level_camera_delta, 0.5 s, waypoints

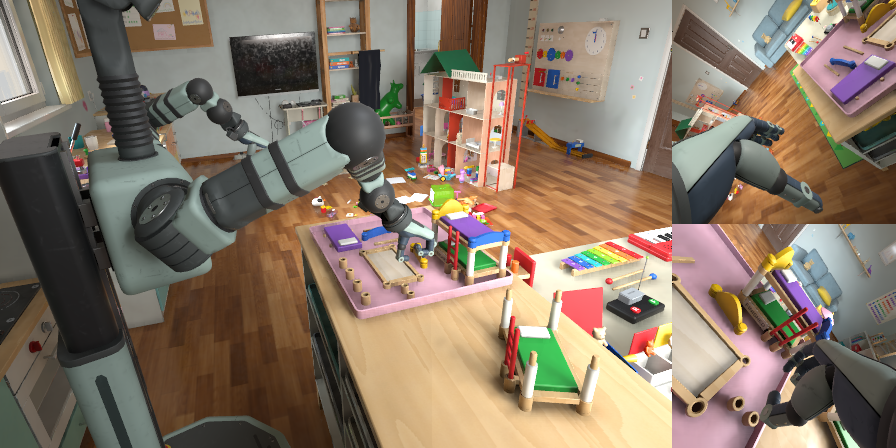R 150 486 838, -1 100 -1, 95 1 31, 19, tips 13 16 91, 14 59 91, 5 36 63, -8 34 55. L -243 368 1233, -1 100 0, -87 -1 -49, 81, tips 13 10 103, 18 -89 104, 3 -89 105, -11 -90 102. Base. Camera 572, -3 42 91, 100 6 0

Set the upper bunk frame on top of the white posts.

R430536583502503501491t501507499i501492499m500500498r500500499 L500500501500500500500 B500500500
